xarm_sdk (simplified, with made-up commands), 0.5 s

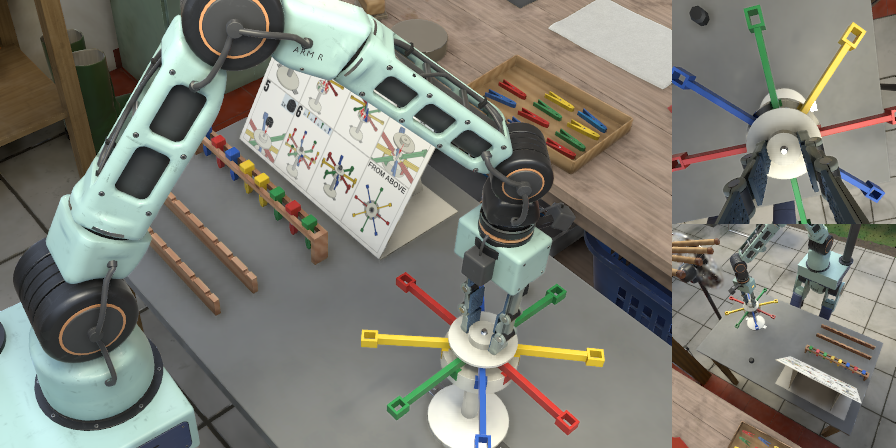R 472 -192 212, -1 0 -100, 11 -99 0, 35. Base. Camera -121 -688 1152, 41 57 -71, 82 -58 0
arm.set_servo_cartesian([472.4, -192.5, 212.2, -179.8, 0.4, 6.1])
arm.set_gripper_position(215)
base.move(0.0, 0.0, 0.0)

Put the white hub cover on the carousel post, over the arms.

arm.set_servo_cartesian([472.4, -192.1, 205.3, -179.8, 0.4, 6.1])
arm.set_gripper_position(0)
base.move(0.0, 0.2, 0.0)
